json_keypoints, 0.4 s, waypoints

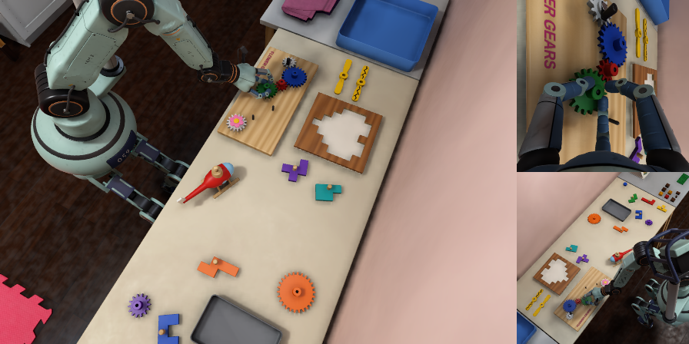R 384 433 56, 56 56 -61, 83 -39 40, 23, tips 0 -23 147, 10 6 143, -20 12 146. Base. Camera 683 -237 982, -17 35 -92, 88 47 2
{"arm": {"points": [316.5, 365.1, 128.9, 366.0, 440.8, 47.3, 401.2, 424.2, 64.4], "thumb": [0.0, -22.6, 146.9], "index": [10.3, 6.2, 143.1], "middle": [-20.0, 11.8, 146.3]}, "base": [0.0, 0.0, 0.000]}

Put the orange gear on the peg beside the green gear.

{"arm": {"points": [317.4, 364.8, 129.3, 359.1, 444.1, 44.0, 408.9, 421.2, 68.1], "thumb": [0.0, -28.6, 146.9], "index": [23.6, 13.5, 146.7], "middle": [-25.0, 14.8, 146.3]}}
